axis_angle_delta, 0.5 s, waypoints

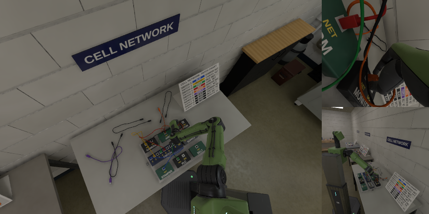R 171 -556 914, -54 -41 -73, 62 -78 -2, 8, tips 15 30 124, 15 64 125, 7 43 72, -10 41 64. Base. Camera 308 -147 2116, 1 -42 -91, -100 -7 2

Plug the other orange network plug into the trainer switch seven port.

position: 0.6 0.4 1.3; rotation: -0.90 -0.29 -0.34 1.5; gripper: 1.1; thumb: 0.0 -0.1 0.0; index: 0.0 0.1 0.0; middle: 0.0 0.1 0.2; ring: 0.0 -0.1 0.3
base: 0.0 0.0 0.0
